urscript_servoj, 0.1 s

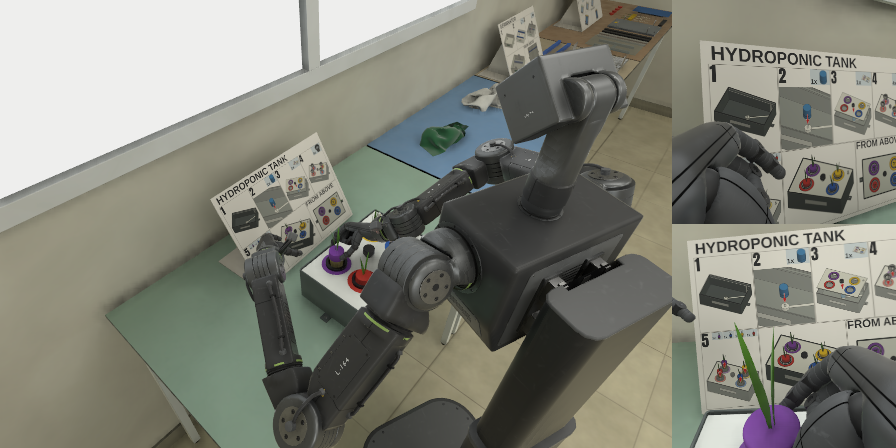R joints 72 12 -105 109 11 -54 137, 414 179 153, -6 70 -71, 100 8 0, 22, tips 12 16 104, 12 63 105, 5 37 53, -8 35 48, -18 35 43. L joints -21 43 23 126 64 -52 47, 442 303 201, 29 -71 -64, -93 -37 0, 41, tips 13 -2 105, 12 -76 106, 5 -36 62, -8 -34 55, -18 -33 50. Torso joints 829. Base. Camera -264 518 947, 66 -32 -68, -44 -90 0
servoj([1.2602, 0.2069, -1.8391, 1.9054, 0.1948, -0.9449, 2.3979]) # right
rq_move(186) # right
set_thumb([0.012, 0.016, 0.104]) # right
set_index([0.012, 0.063, 0.105]) # right
set_middle([0.005, 0.037, 0.053]) # right
set_ring([-0.008, 0.035, 0.048]) # right
set_little([-0.018, 0.035, 0.043]) # right
servoj([-0.3675, 0.7430, 0.3982, 2.2029, 1.1229, -0.9071, 0.8269]) # left
rq_move(125) # left
set_thumb([0.013, -0.002, 0.105]) # left
set_index([0.012, -0.076, 0.106]) # left
set_middle([0.005, -0.036, 0.062]) # left
set_ring([-0.008, -0.034, 0.055]) # left
set_little([-0.018, -0.033, 0.050]) # left
set_torso([0.829])
set_base([0.000, 0.000, 0.0000])

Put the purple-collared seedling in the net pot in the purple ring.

servoj([1.2184, 0.2031, -1.8615, 1.8645, 0.1389, -0.9172, 2.4139]) # right
rq_move(234) # right
set_thumb([0.013, 0.029, 0.101]) # right
set_index([0.014, 0.049, 0.103]) # right
set_ring([-0.008, 0.035, 0.047]) # right
servoj([-0.3678, 0.7432, 0.3992, 2.2038, 1.1234, -0.9077, 0.8275]) # left
rq_move(124) # left
set_index([0.013, -0.076, 0.106]) # left
set_ring([-0.008, -0.034, 0.056]) # left
set_little([-0.018, -0.033, 0.049]) # left
set_base([0.000, 0.000, -0.0001])
